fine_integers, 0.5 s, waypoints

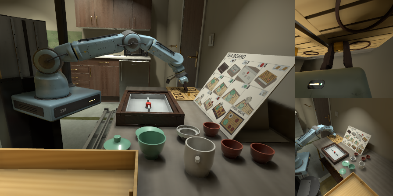R 581 573 843, 36 19 -91, -47 88 0, 23. Base. Camera 855 -548 1098, -42 86 -28, 89 45 3
58085,57315,84312,-6658,26490,1392,2306,0,0,0

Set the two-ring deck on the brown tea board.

57604,53965,89656,-6665,26488,1398,0,-5,10,1
